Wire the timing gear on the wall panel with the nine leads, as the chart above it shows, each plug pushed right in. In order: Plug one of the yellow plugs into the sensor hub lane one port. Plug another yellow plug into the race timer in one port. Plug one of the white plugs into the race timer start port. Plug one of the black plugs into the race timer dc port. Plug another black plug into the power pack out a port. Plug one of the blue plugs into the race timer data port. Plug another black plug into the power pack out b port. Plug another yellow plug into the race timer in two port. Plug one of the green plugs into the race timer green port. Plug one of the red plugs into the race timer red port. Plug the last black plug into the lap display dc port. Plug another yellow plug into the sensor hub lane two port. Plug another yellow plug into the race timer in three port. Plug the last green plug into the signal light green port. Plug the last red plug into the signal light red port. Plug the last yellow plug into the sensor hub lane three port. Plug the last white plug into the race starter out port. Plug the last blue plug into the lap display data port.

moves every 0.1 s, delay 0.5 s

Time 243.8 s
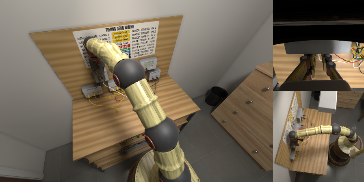C548 R435644406502600497592500540012e495562323 E478548

hold
R502497497
hold
hold
hold
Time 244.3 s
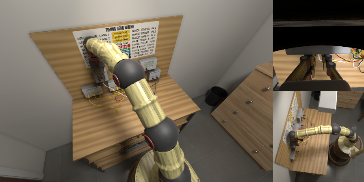C548 R435644405502600496592500540014e495563323 E478548

R503494495
R506489489
R510484479
R516484470
R524488462500503500500
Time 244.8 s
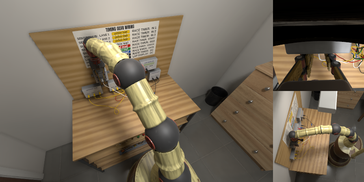C548 R435644405502600497592500540028e496562322 E478548

R533494459500508500500
R541502465500514500500
R547508474500520500500
R550514486499523500500
R552516495499524500500
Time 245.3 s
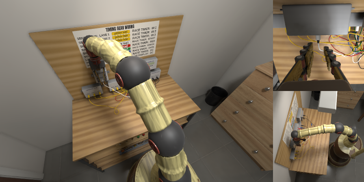C548 R439639397501600497592500540028e501555315 E478548

R552518503500523500500
R552518508500523499500
R551517512500522499500
R551517515500521499500
R551517518501520499500
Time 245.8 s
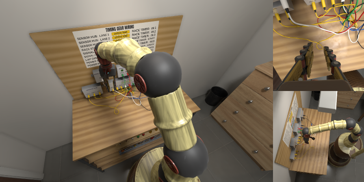C548 R459642382500600498599500513028e515543299 E478548

R550517519501520499500
R550517521501520499500
R549517522501519499500
R549516524501519499500
R548516525501518499500
